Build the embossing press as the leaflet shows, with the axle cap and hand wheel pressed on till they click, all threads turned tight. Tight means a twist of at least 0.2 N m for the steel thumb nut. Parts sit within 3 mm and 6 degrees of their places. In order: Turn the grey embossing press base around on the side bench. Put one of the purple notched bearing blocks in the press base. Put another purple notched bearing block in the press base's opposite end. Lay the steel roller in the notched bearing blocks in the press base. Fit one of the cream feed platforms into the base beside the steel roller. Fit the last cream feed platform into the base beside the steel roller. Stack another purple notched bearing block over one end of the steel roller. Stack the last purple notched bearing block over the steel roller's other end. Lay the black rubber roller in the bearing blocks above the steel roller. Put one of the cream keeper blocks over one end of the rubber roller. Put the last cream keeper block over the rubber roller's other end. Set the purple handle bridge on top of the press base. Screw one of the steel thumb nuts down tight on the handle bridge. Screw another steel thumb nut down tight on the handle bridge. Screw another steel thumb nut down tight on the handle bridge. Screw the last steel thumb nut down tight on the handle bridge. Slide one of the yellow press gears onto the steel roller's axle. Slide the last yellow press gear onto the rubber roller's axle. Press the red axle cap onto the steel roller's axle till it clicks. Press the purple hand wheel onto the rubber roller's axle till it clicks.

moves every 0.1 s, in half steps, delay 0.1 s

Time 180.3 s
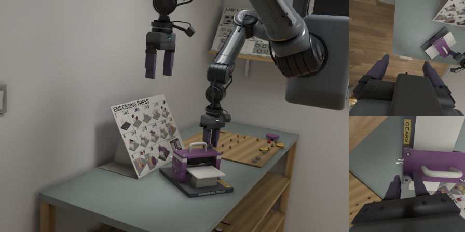C514 R542625636499600500423500436034e572503680 L488548558500600500548500588094e529463496

hold
hold
hold
hold
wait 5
R499500502500548500500
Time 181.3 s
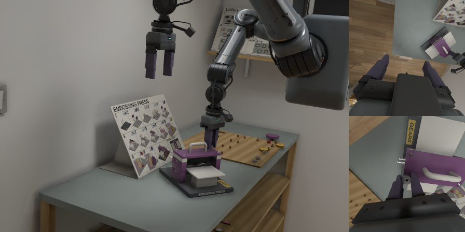C514 R542625636499600500429499429023e572502679 L488548558500600500548500588094e529463496

R499500502500598500500
R499500502500614500500
R499500502500614500500
R499500502499614502500
R500500500499616502500e508526517
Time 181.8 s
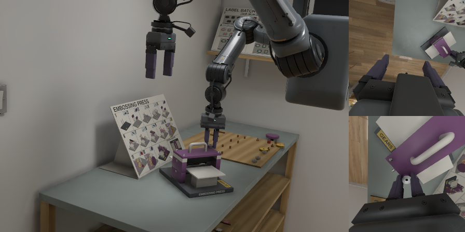C514 R542625636500600501401500512022e574509684 L488548558500600500548500588094e529463496

R500500500499616502500
R498500499499614502500
R498500499499614502500
R498500499499616502500
R497500501501616503500e508526512
